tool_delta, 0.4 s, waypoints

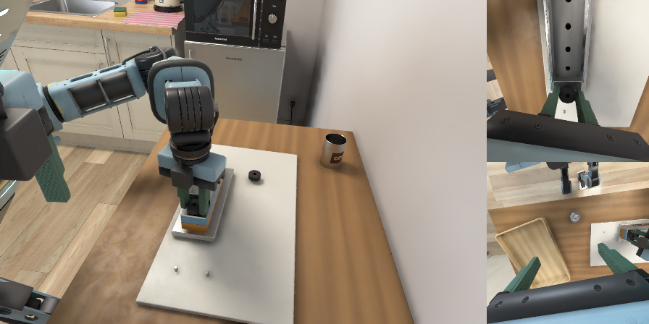R -169 210 162, 0 100 0, 0 0 100, 110. L -74 441 441, 0 100 0, 93 0 -37, 31. Base. Camera 529, 3 60 80, 100 -5 0

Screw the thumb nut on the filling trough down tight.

R500500500 L500500501500500534510 B500500500
